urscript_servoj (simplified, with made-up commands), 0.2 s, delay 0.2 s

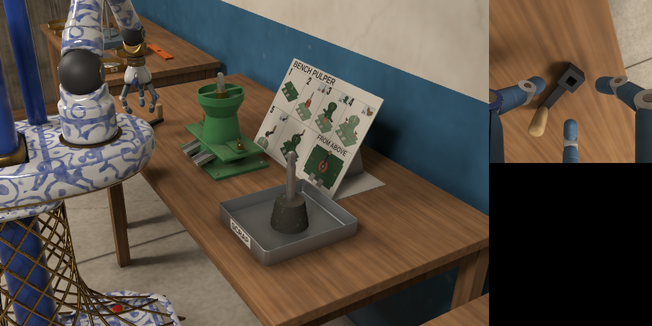R joints -68 39 -9 110 10 33 -79, 273 383 867, 0 0 -100, -67 75 0, 64, tips 0 -40 146, 34 20 147, -34 20 147. Torso joints 571. Base. Camera -77 -1374 1564, 34 82 -46, 92 -39 -1
servoj([-1.1835, 0.6728, -0.1513, 1.9165, 0.1764, 0.5706, -1.3856])
rq_move(140)
set_thumb([0.000, -0.040, 0.146])
set_index([0.034, 0.020, 0.147])
set_middle([-0.034, 0.020, 0.147])
set_torso([0.571])
set_base([0.000, 0.000, 0.0000])

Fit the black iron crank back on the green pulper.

servoj([-1.1763, 0.6941, -0.1424, 1.9153, 0.1811, 0.5500, -1.3873])
rq_move(151)
set_thumb([0.000, -0.037, 0.146])
set_index([0.031, 0.018, 0.147])
set_middle([-0.030, 0.017, 0.147])
set_base([0.000, 0.000, 0.0001])
